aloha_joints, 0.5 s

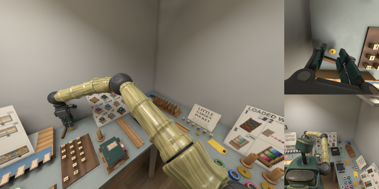R joints 106 -2 60 62 -60 -72 -31, 864 192 73, 1 0 -100, -100 7 -1, 40. Torso joints 559. Base. Head -29 30. Camera 129 -44 632, 76 -42 -50, -49 -87 0
[1.857, -0.037, 1.039, 1.091, -1.045, -1.249, -0.537, 0.36, 0.559, 0.000, 0.000, 0.000, -0.507, 0.522]

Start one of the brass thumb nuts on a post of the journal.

[1.863, -0.054, 1.031, 1.087, -1.032, -1.244, -0.450, 0.36, 0.559, 0.000, 0.000, 0.000, -0.506, 0.522]
